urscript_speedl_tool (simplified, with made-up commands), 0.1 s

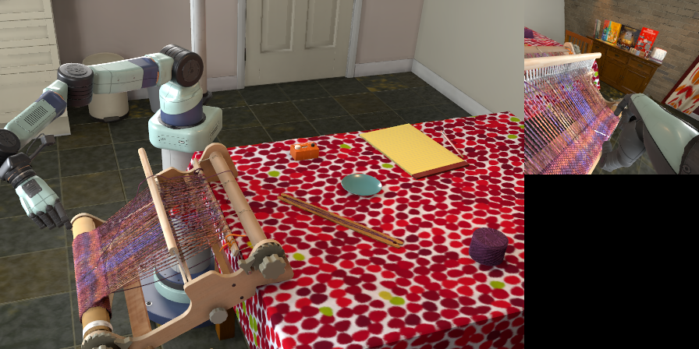R -442 882 1188, 41 91 6, 53 -18 -83, 33, tips 15 13 109, 15 80 110, 7 43 74, -10 40 66, -22 39 60. Camera 1731, 2 52 85, 100 -3 0

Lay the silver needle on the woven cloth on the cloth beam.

halt
